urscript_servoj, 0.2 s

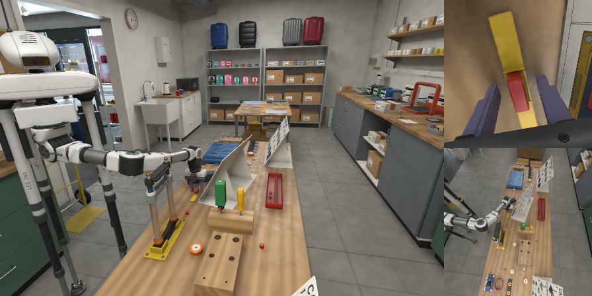R joints -38 84 -100 79 -95 80 -17, 367 572 24, 1 -1 -100, 70 71 0, 44. Torso joints 683. Base. Camera 1398 120 685, -80 48 -35, 53 85 -3
servoj([-0.6626, 1.4626, -1.7474, 1.3850, -1.6531, 1.3933, -0.2978])
rq_move(152)
set_torso([0.683])
set_base([0.000, 0.000, 0.0000])

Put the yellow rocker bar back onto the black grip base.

servoj([-0.6656, 1.4481, -1.7593, 1.3751, -1.6639, 1.3784, -0.3050])
set_base([0.000, 0.000, 0.0001])
